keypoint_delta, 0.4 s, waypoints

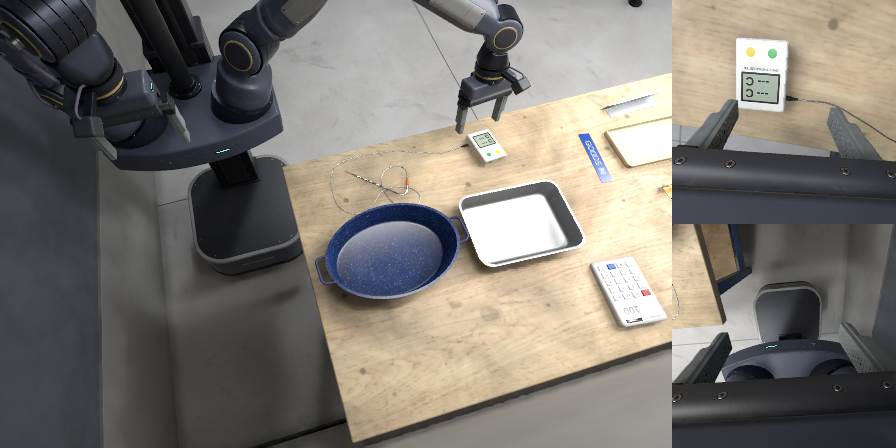R -319 495 370, 0 100 0, -96 0 -27, 110. L 334 730 597, 8 97 -22, -93 0 -37, 91. Camera 819, -2 91 41, 100 2 0

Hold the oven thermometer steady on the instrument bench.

R500500500 L522522511503498494502497496
